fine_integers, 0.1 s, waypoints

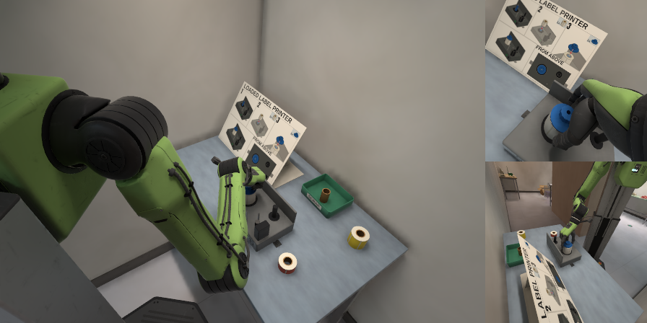R 428 -318 112, 9 11 -99, 75 -66 0, 46, tips 15 5 124, 15 88 126, 6 44 72, -10 41 63. Base. Camera -226 -384 859, 72 10 -68, 14 -99 1
42835,-31818,11173,-27985,-12639,-2034,4558,1504,527,12441,1490,8804,12551,617,4366,7180,-1024,4081,6294,0,0,0

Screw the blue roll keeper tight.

42965,-31828,11415,-27765,-13758,-1300,4556,1580,487,12440,1494,8867,12547,618,4363,7341,-1027,4054,6471,9,0,-7
